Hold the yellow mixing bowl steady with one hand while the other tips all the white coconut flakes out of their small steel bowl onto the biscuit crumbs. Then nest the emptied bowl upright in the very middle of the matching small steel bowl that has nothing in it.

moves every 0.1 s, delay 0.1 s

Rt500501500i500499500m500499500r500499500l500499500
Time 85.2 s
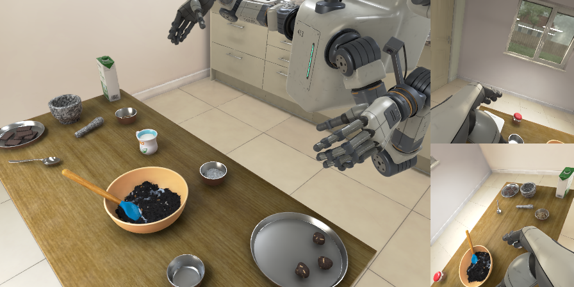C535 R479571495491557419417541538096t515488623i521606624m504606625r487607622l472604602e518572579 L550584371418555516531518593096t515512623i521394624m504394625r487393622l472396602e614624409

R499503498501498502500t500512501i500488501m500488500r500488500l500491505 L494506500500501499500
R498507496502495505500t500512501i500486501l500492504 L485515501499503498500
R497511494503491508500t500514501i500487500m500488500r500489500 L476524502499504497500
R497514492503489510500t500513500i500488500m500488500r500488500l501489503 L471531504499505497500
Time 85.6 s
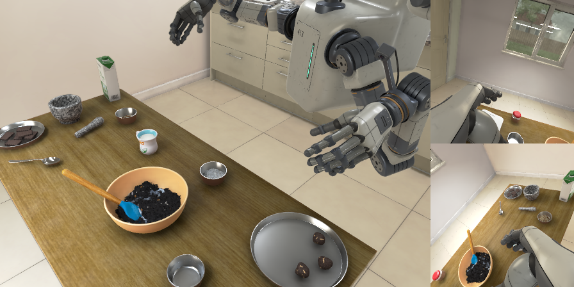C535 R479573494493559419413536534080t515499624i521593625m504595625r487596622l472596607e518572580 L546588372420557518534518592096t515512623i521394624m504394625r487393622l472396602e613625411

R495517490504487511500t500513500i500488500m500488500r500488500l500488502 L467535507498506496500
R495517489504487512500t500505500i500495500m500489500r500489500l500495501 L467535510498506496500
R494518489504487512500t500504500i500496500m500495500r500495500 L467535514498506495500
R494518489504487512500t500501500m500501500r500497500l500498499 L468534517498506495500
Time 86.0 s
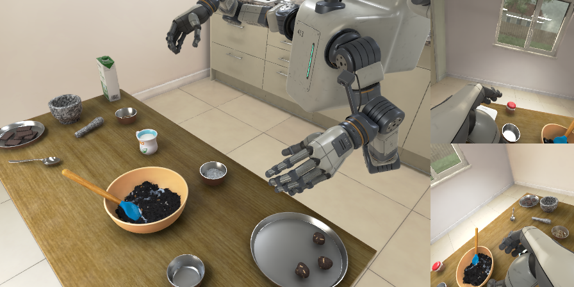C535 R477580489498562422403519517055t515511625i521581625m504581625r488582622l473584610e521576581 L531604375426562524543518588096t515512623i521394624m504394625r487393622l472396602e610629417

R494519488505486513500t500502500m500501500 L469533521498506495500
R494519487504486513500m500498500 L472531524498506495500
R493520486504487512500t500502500i500499500 L474529528498507495500
R493520486504487512500t500502500m500499500 L475528531498507495500
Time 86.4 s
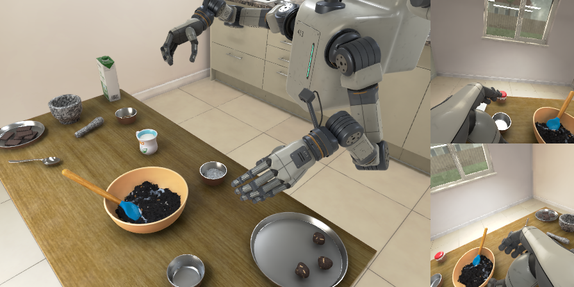C535 R475589484502567426400499496052t515513625i521579625m504580625r488580622l473581609e522580581 L518619385434569529553516583096t515512623i521394624m504394625r487393622l472396602e607632422

R493521484505487512500t500501500i500501500m500499500 L476528535498507495500
R492522484504487512500i500501500 L478526539498507495500e497504512
R492523484504486512500 L481524542498507495500e500502509
R492524483504486513500 L484523545498507495500e501501504
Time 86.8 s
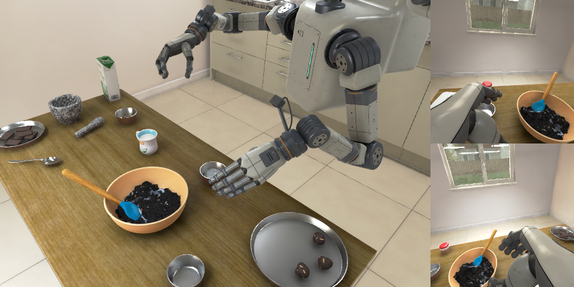C535 R472598477504572431405482476050t515514625i521580625m504579625r488580622l473581609e520585578 L508632401443575533563514576096t515512623i521394624m504394625r487393622l472396602e604634427

R492524483504487513500 L486520546498507495500e501500501
R492526482505487512500 L488519548499507495500e499500499
R492527482505487512500 L490518548499507495500e495502503
R492528482504487513500 L492517548498507495500e493503503
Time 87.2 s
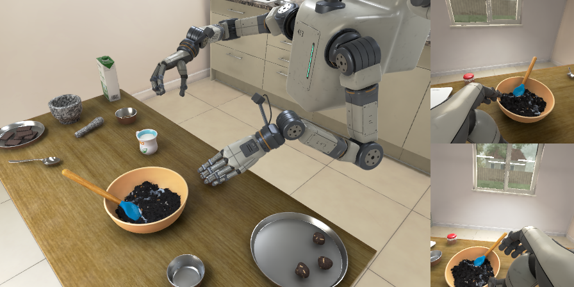C535 R468611468504578437419466453050t515514625i521580625m504579625r488580622l473581609e515591571 L502642425454581537573510568096t515512623i521394624m504394625r487393622l472396602e604635429

R492529482504487513500 L494515546498506496500e492503504
R492530482504486512500 L496514543499506495500e491502500
R492531482505486512500 L498514539499506495500e490502501
R493532483505487513500 L499514535499506496500e490501498
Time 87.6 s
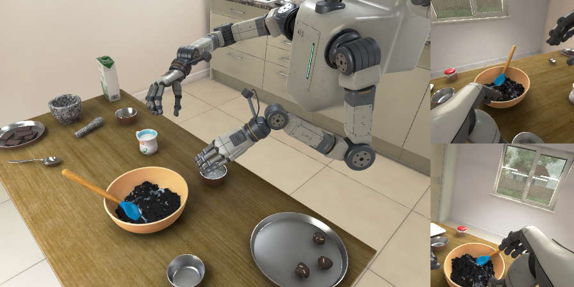C535 R465623461502581441435457437050t515514625i521580625m504579625r488580622l473581609e512593566 L500648442463584538579507561096t515512623i521394624m504394625r487393622l472396602e601636430

R494534483505486513500 L499514530499506496500e491501497
R494535484505486513500 L500513522499506496500
R496535485504487513500 L500513516499506496500
R497533487504488512500 L500513511499505496500
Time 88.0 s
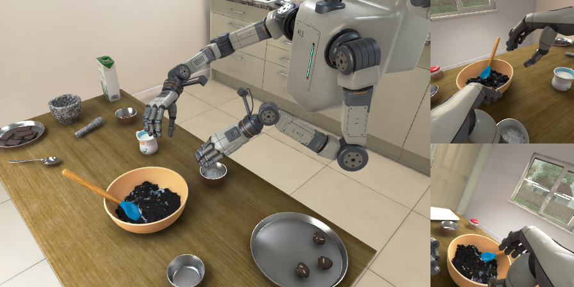C535 R462640453498585448461451422050t515514625i521580625m504579625r488580622l473581609e510604552 L500655454473588540585502553096t515512623i521394624m504394625r487393622l472396602e596636430

R497528489503489510500 L500511506499504497500
R498521492502491508500 L500509502499503498500
R500514495502495506500 L500505500
hold
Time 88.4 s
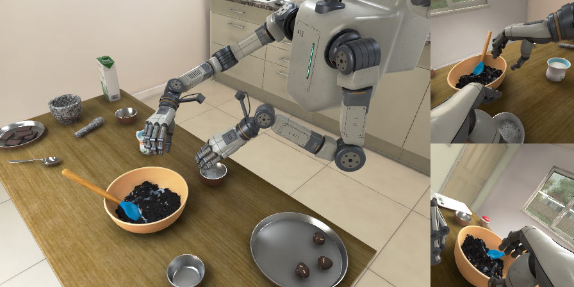C535 R462649450495586450477450417050t515514625i521580625m504579625r488580622l473581609e511609544 L500659456477589540587500549096t515512623i521394624m504394625r487393622l472396602e595636429

hold
R500501500t500501500i500499500m500499500r500499500l500498500 L500501499
R500505498t500512500i500488500m500488500r500488500l500488500 L500505499
R500510497m500488500l500488500 L500510499
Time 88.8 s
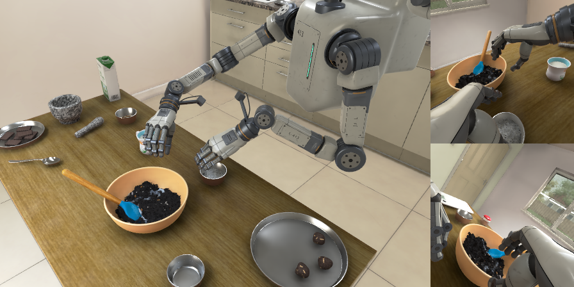C535 R462651449493586450478450416048t515515625i521579625m504578625r488579622l473580609e511610543 L500659456477589540587500549096t515512623i521394624m504394625r487393622l472396602e595636429

R500515496t500511500i500488500m500489500r500489500l500490500 L499514499
R500518494t500503499i500498499m500499499 L499516499
R500520493t500503500i500497500m500498500 L499517499
R500520493t500502500i500498500m500498500 L500518500
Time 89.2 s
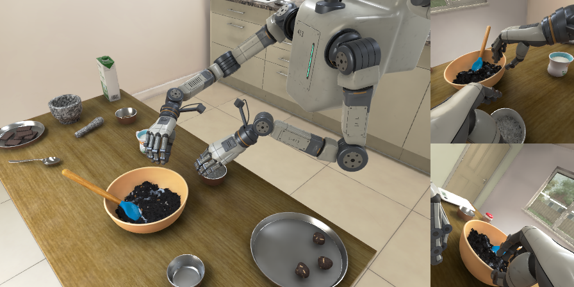C535 R462657447494586450478450416025t515527624i521567625m504567625r488566622l473568609e513613539 L500665455477589540587500549096t515512623i521394624m504394625r487393622l472396602e597636429

R499518493 L500519500
R499516493t500502500m500499500 L500518500
R500512495t500501500 L499514500
R500508497 L500511500
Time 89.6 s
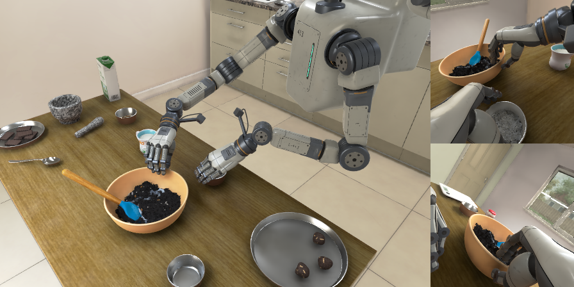C535 R461665444494586450478450416020t515529624i521564625m504565625r488566622l473567609e515616531 L500673455477589540587500549096t515512623i521394624m504394625r487393622l472396602e598636430

R500504499
R500501499 L500502500
hold
hold
hold
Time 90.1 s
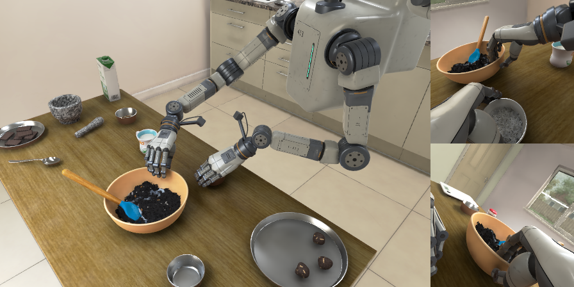C535 R461666444493586450478450416020t515529625i521564625m504565625r488566622l473567609e515616529 L500676455477589540587500549096t515512623i521394624m504394625r487393622l472396602e598636430

hold
Lt500496501i500505501m500505500r500505500l500503502
hold
Lt500496501i500507501m500505500r500505500l500503502
Lt500494500i500505500m500505500r500505500l500504502
Lt500494500i500505500m500505500r500505500
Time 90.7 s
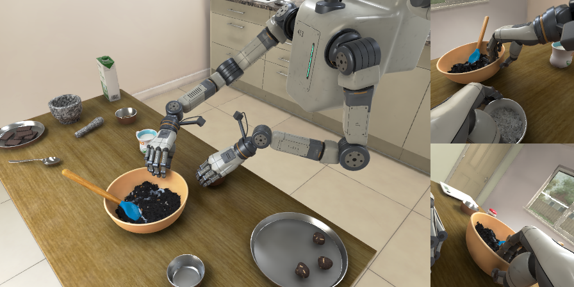C535 R461666444493586450478450416020t515529625i521564625m504565625r488566622l473567609e515616529 L500676455477589540587500549092t515507624i521402626m504399625r488399622l472399604e598636430

Lt500495500i500504500m500505500r500505500l500503501
Lt500501500i500499500m500505500r500505500
Lm500505500r500505500
Lt500494501i500502500m500499500r500505500l501505503
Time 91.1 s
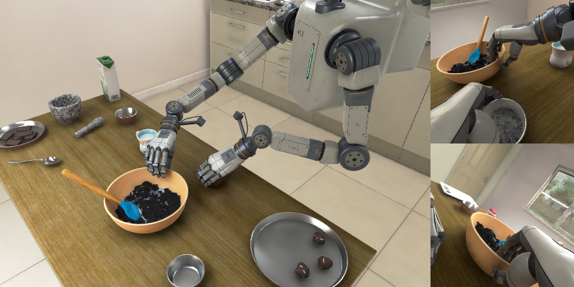C535 R461666444493586450478450416020t515529625i521564625m504565625r488566622l473567609e515616529 L500676455477589540587500549086t515505624i521403625m504405625r488406622l472403606e598636430

Lt500487501i500506500m500499500
Lt500484501i500507501m500501500
Li500507501m500505500
Lt500489501i500508501r500502500
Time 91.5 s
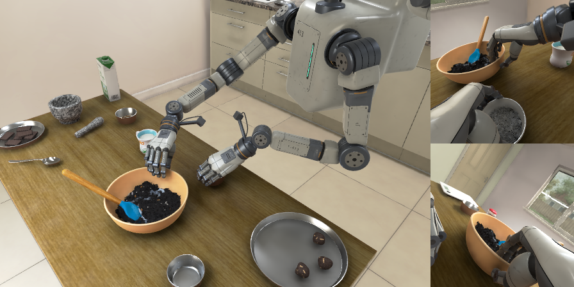C535 R461666444493586450478450416020t515529625i521564625m504565625r488566622l473567609e515616529 L500676455477589540587500549082t515500624i521404625m504403625r488409621l473408608e598636430

Li500509501
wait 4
L500495500
L500488500
L500482499
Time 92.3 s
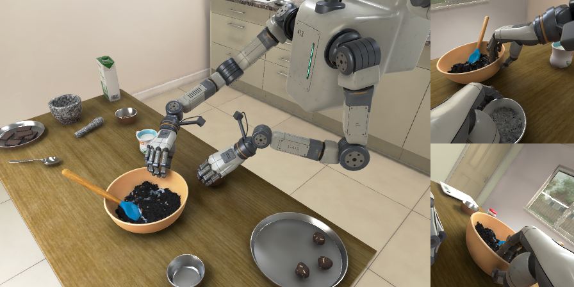C535 R461666444493586450478450416020t515529625i521564625m504565625r488566622l473567609e515616529 L500675455477589540587500549082t515501624i521404625m504404625r488409621l473408608e598636430

L500478498
L500478498
L499481498
L499488498e495500494
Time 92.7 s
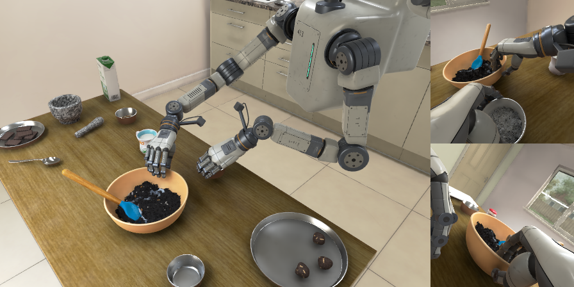C535 R461666444493586450478450416020t515529625i521564625m504565625r488566622l473567609e515616529 L500665455477589540587500550082t515501624i521404625m504404625r488409621l473408608e597636429

L500495499
hold
hold
Rt500505500i500495500m500495500r500494500l500495500 L496492492495501500500
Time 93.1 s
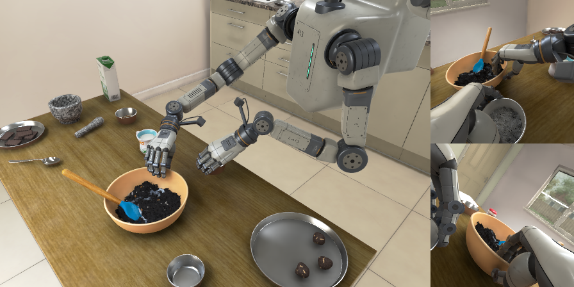C535 R461666444493586450478450416020t515529625i521564625m504565625r488566622l473567609e515617529 L500663454477589540587500550082t515501624i521404625m504404625r488409621l473408608e596636428

L492484484490501500500
Rt500505500i500495500m500495500r500494500l500495500 L489480479487501501500
Rt499500500i500495500m500495500r500494500l500495500 L488480478485501501500
Ri500495500m500495500r500494500l500495500 L486480477483501501500
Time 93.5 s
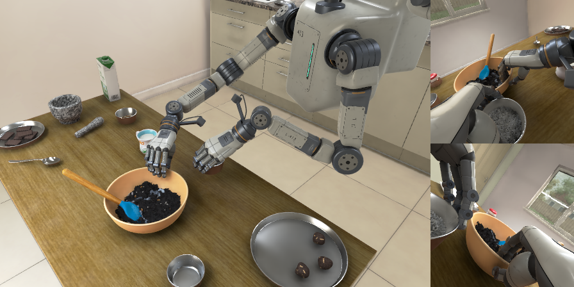C535 R461666444493586450478450416012t515533625i521559625m504560625r488560622l472562609e515617529 L497657448477593529588507548082t515501624i521404625m504404625r488409621l473408608e591636425

Rt500499500i500495500m500494500r500494500l500495500 L484480475483501501500
Ri500494500m500494500r500495499l500501500 L482482474482502501500
Rt500504499i500499499m500500499r500496499l500499500 L481485475482502501500
Rt500505499i500500499 L480488476482501501500
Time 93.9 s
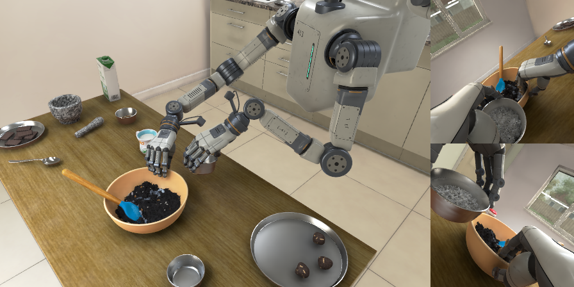C535 R461666443493586450478450416006t515532625i521553626m504553626r487552622l472559610e515616529 L490649436477597504589519542082t515501624i521404625m504404625r488409621l473408608e581634420

Rt500507499i500499499m500500499r500496500 L480491478482501501500
Ri500499500r500499500 L479494479482501501500
Rl501498499 L477497479482501501500
Rr501498499 L476501480482502502500
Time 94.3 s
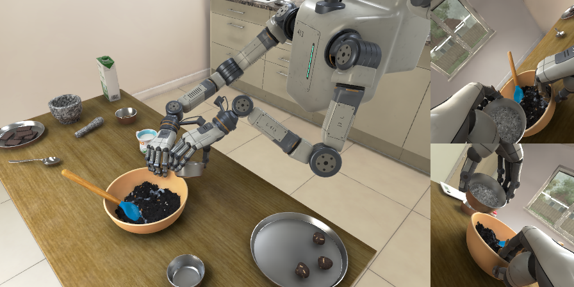C535 R462666444493586450478450416003t515534625i521552625m504553624r487551622l472559610e515616529 L481645425476595478589530533082t515501624i521404625m504404625r488409621l473408608e572631417

L475504481482502502500e486492493
Rt500504499r500498499l500499500 L475506482482501501500
Rm500500501 L474508483482501501500
L476510486482502502500
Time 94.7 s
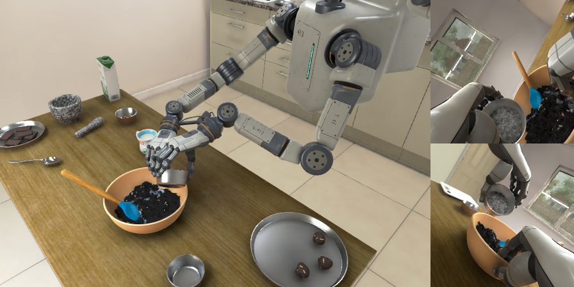C535 R462666444493587450478450416003t515535625i521552625m504552624r487551622l472559609e515616529 L470646415474585454590539522081t515501624i521404625m504404625r488409621l473408608e565628414

L478510488482502502500
L482507493483502502500
L487502497484503502500
L492497501485503502500
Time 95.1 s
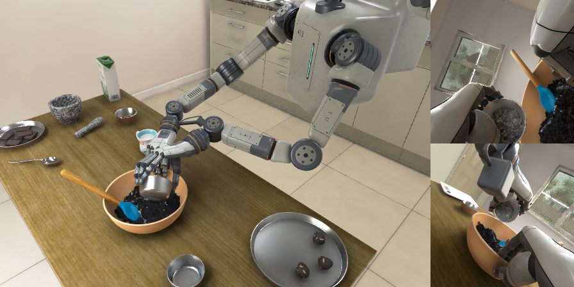C535 R461666444493587450478450416003t515535625i521552625m504552625r487551622l472559610e515616529 L460649408471569433589544508081t515501624i521404625m504404625r488409621l473408608e559626416

L496493504485503502500t500487501l500501500
L499492506485503502500
L501491506485503503500
L502491506485503503500
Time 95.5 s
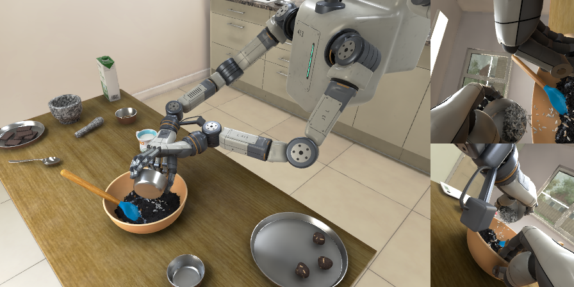C535 R461666444493587450478450416003t515535625i521552625m504552625r487551622l472559610e515616529 L458645409466549420588547491081t515501624i521404625m504404625r488410621l473409608e558626417

Ri500498500 L502491506485502503500
L501492506486503503500
Rl499499500 L501492507486503503500e498497496
L501492505485503503500
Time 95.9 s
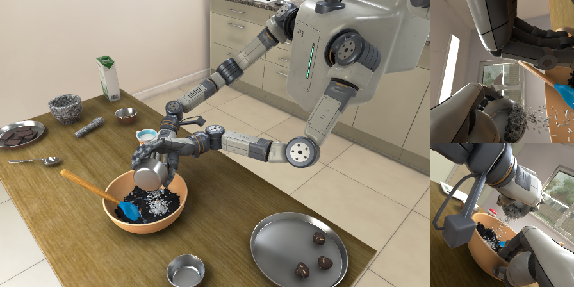C535 R461666444493586450478450416003t515535625i521552626m504552625r487551622l472559610e515616529 L458641412460528413585547476081t515501624i521404625m504404625r488410621l473409608e558625416

Rl500498500 L501492505485503504500
Rr501499500 L501494505486503504500
L502494505486502504500
Rl500497499 L502493505486502503500
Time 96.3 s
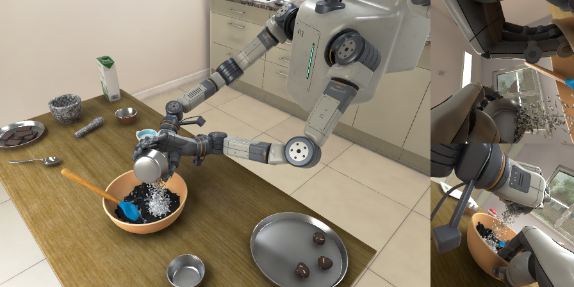C535 R461666444493587450478450416003t515535625i521552626m504552625r487551622l472559610e515616529 L458636414455506411581544462081t515501624i521404625m504404625r488410621l473409608e557625415

L501494504487503503500
L501495503489502503500
Rl500498500 L501496503491502503500
L500498502495501502500
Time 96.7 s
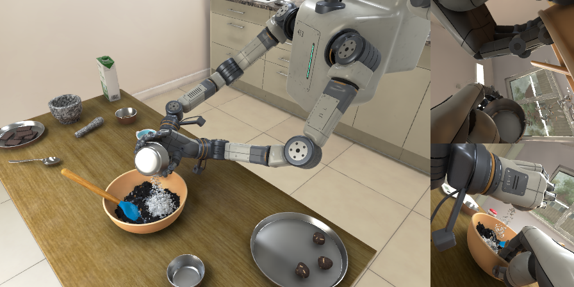C535 R462666443493587450478450416003t515534625i521552626m504552625r488551622l472558610e515616529 L459634415452489413578540452081t515501624i521404625m504404625r488410621l473409608e557624415

L500500500
Rl501497499 L500500501500500500500
hold
hold
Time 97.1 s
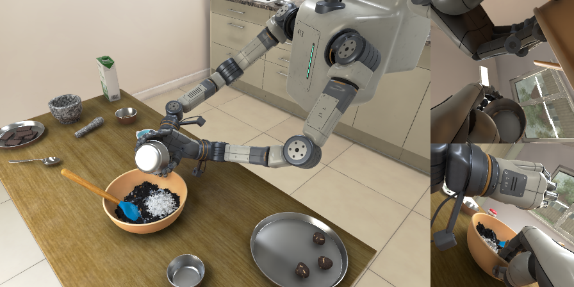C535 R461666444493587450478450416003t515534625i521552626m504552625r488551622l472558610e515616529 L459633416452484414577539449081t515501624i521404625m504404625r488410621l473409608e557624415

Rl500498499
hold
hold
Rl500499500
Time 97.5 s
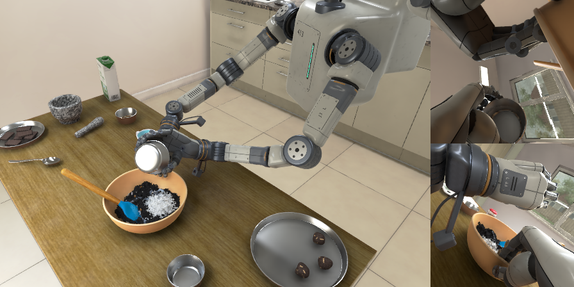C535 R461666444493587450478450416003t515534625i521552626m504552625r488551622l472558610e515616529 L459633416451484414577539449081t515501624i521404625m504404625r488410621l473409608e557624415

hold
hold
hold
hold
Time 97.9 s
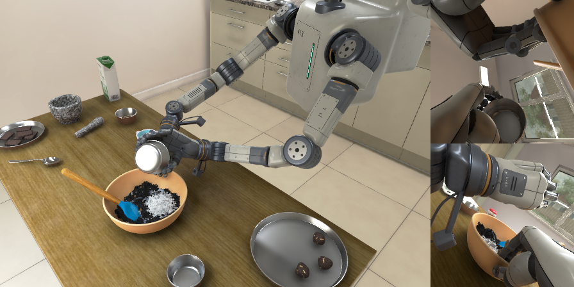C535 R461666444493587450478450416003t515534625i521552626m504552625r488551622l472558610e515616529 L459633416451484414577539449081t515501624i521404625m504404625r488410621l473409608e557624415

hold
hold
hold
hold
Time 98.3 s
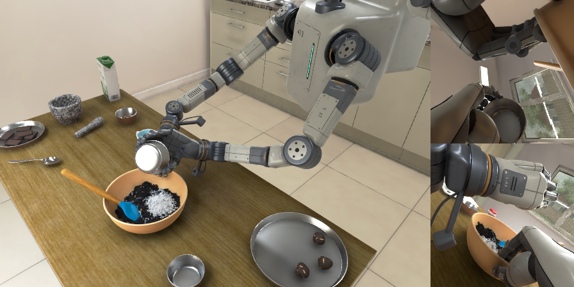C535 R461666444493587450478450416003t515534625i521552626m504552625r488551622l472559610e515616529 L459633416451484414577539449081t515501624i521404625m504404625r488410621l473409608e557624415

hold
hold
hold
hold
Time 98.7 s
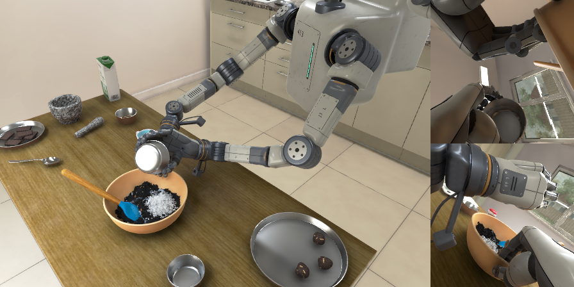C535 R461666444493587450478450416003t515534625i521552626m504552625r488551622l472559610e515616529 L459633416451484414577539449081t515501624i521404625m504404625r488410621l473409608e557624415

hold
hold
hold
hold
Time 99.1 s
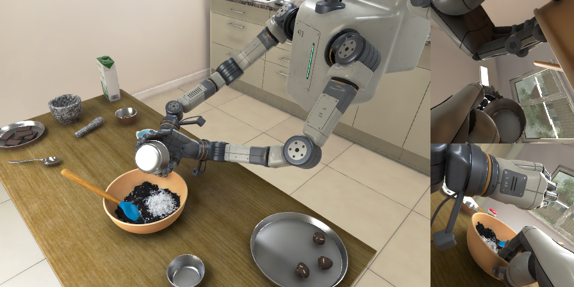C535 R461666444493587450478450416003t515534625i521552626m504552625r488551622l472559610e515616529 L459633416451484414577539449081t515501624i521404625m504404625r488410621l473409608e557624415

hold
Rt501505499
hold
hold
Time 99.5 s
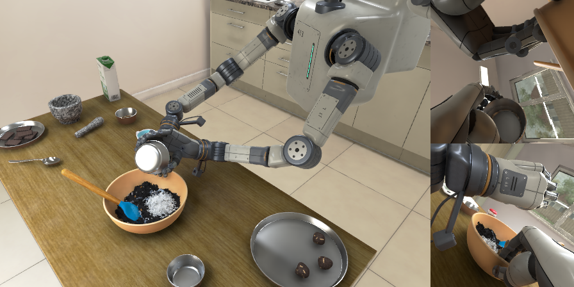C535 R461666444493587450478450416003t515534625i521552626m504552625r488551622l472559610e515616529 L459633416451484414577539449081t515501624i521404625m504404625r488410621l473409608e557624415

hold
hold
hold
Rt500503499 L502502497504499501500
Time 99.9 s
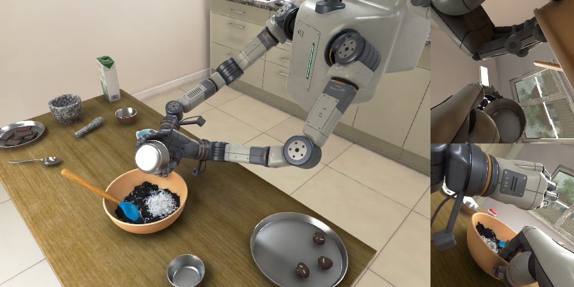C535 R461666444493587450478450416002t516535625i521552626m504552625r488551622l472559610e515616529 L459633416451484414577539449081t515501624i521404625m504404625r488410621l473409608e557624415

Rt500501500i500499500l500499500 L505504493508497503500
Rt500499500i500501500m500501500r500501500l500501500 L508505490512496504500
Rt500497500i500503500m500503500r500503500l500503500 L509505488514495505500
Rt500495500i500506500m500506500r500505500l500505500 L509505486516495505500
